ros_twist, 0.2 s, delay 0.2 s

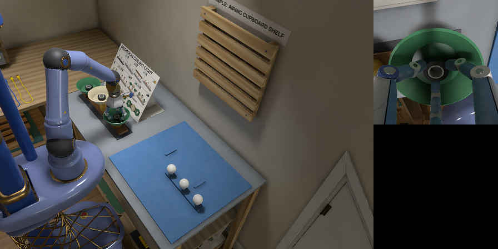R 389 190 101, 0 0 -100, -57 -82 0, 36, tips 0 -26 146, 23 13 146, -22 13 146. Base. Camera -50 -908 1200, 46 54 -70, 81 -58 8

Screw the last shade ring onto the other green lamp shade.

twist: {linear: {x: 0.000, y: 0.000, z: 0.000}, angular: {x: 0.00, y: 0.00, z: -0.25}}
gripper: {position: 0.024}
thumb: {thumb_x: 0.000, thumb_y: -0.076, thumb_z: 0.025}
index: {index_x: 0.090, index_y: 0.050, index_z: 0.035}
middle: {middle_x: -0.091, middle_y: 0.055, middle_z: 0.040}
cmd_vel: {linear: {x: 0.000, y: 0.000}, angular: {z: 0.00}}
